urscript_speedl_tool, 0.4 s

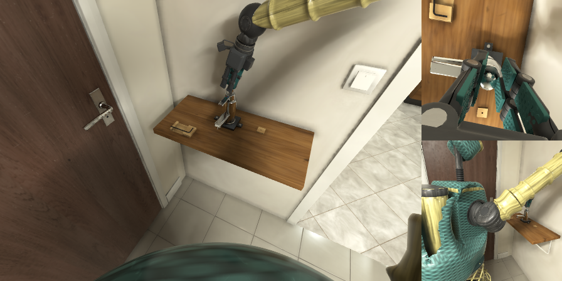R 71 395 669, -23 96 15, 56 0 83, 22. Base. Head -4 47. Camera 587, 0 73 68, 100 0 0

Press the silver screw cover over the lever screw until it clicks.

speedl(in_tool([-0.003, -0.003, 0.018, 0.00, 0.00, 0.00]), a=5)
rq_move(255)
set_base([0.000, 0.000, 0.000])
set_head([0.00, 0.00])
